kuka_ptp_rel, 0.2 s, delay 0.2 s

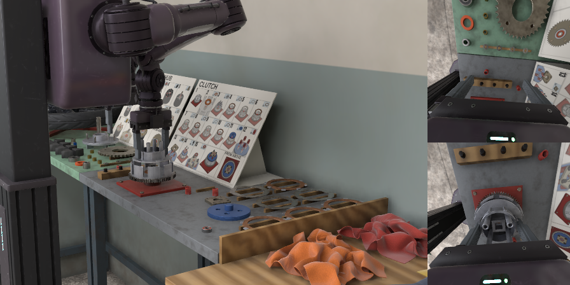R joints 98 -10 -110 104 -67 2 113, 286 105 102, 0 1 -100, 100 0 0, 74. L joints 116 86 -127 131 -80 -6 44, 322 335 134, 0 0 -100, 100 0 0, 110. Torso joints 760. Base. Camera -521 -1466 508, 53 82 -21, 84 -54 0

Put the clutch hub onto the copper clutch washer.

R: PTP_REL {A1 -0.40, A2 -0.10, A3 -0.54, A4 -0.23, A5 0.37, A6 -0.33, A7 -0.69}
R: GRIP(64.4)
